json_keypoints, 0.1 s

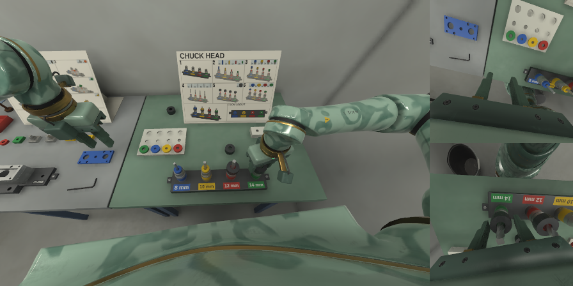R 295 -180 106, 0 -1 -100, -19 98 -1, 51. L 372 275 216, 0 0 -100, -6 -100 0, 37. Base. Camera 122 -9 542, 54 -7 -84, -12 -99 0
{"right": {"points": [295.0, -179.0, 225.5, 302.1, -214.7, 105.7, 288.7, -144.6, 105.3]}, "left": {"points": [372.6, 275.3, 336.4, 370.5, 246.5, 216.5, 374.1, 303.5, 216.4]}, "base": [0.0, 0.0, 0.000]}

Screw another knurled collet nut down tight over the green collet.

{"right": {"points": [294.0, -180.1, 225.1, 316.3, -208.9, 105.4, 273.0, -152.2, 104.9]}, "left": {"points": [372.6, 275.3, 336.5, 370.6, 246.5, 216.5, 374.2, 303.4, 216.4]}}
